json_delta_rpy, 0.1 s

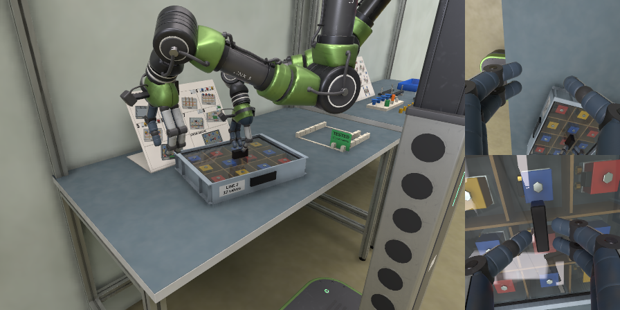R 434 129 107, 7 -1 -100, 97 -23 7, 21, tips 0 -20 145, 12 18 147, -12 18 147. L 288 511 260, 0 0 -100, 100 0 0, 45, tips 0 32 146, 12 -30 146, -12 -30 147. Base. Camera -264 833 512, 66 -63 -41, -69 -73 1

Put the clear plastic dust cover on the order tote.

{"right": {"position": {"x": -6.5, "y": -22.1, "z": 6.9}, "rotation": {"roll": 0.0, "pitch": 0.0, "yaw": -3.3}, "grip": 0.21, "thumb": {"thumb_x": 0.0, "thumb_y": 1.0, "thumb_z": 1.0}}}
